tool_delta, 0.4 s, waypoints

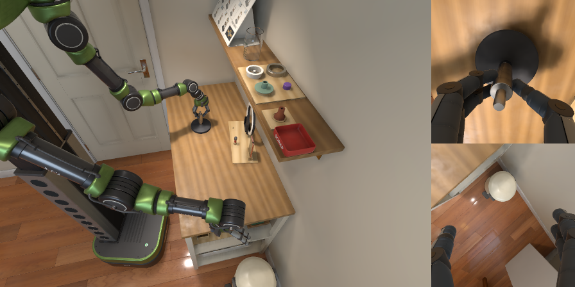R 64 883 274, 29 95 -5, 89 -29 -35, 126, tips 0 -75 146, 12 74 147, -12 74 147. L -86 990 1066, -8 100 -3, 98 8 17, 17, tips 0 19 145, 12 -15 146, -12 -16 147. Base. Camera 1917, 1 77 64, 100 -1 0

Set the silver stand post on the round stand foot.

R500500500501500500500 L500500500501507578485t500487496i500510496m500512495 B500500500
